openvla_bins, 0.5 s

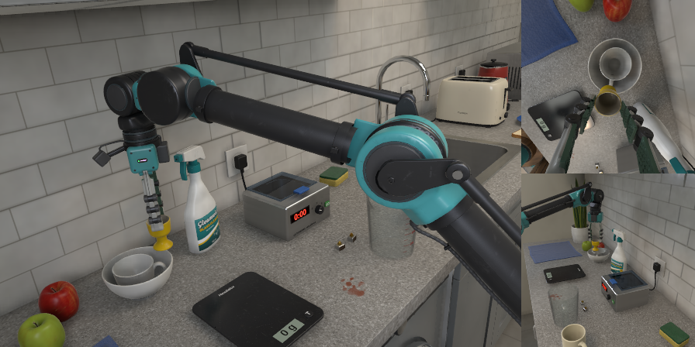R -215 87 864, 9 92 37, -18 -35 92, 48. Camera 564, -8 -93 -37

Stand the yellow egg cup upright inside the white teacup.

83 147 129 132 127 135 93
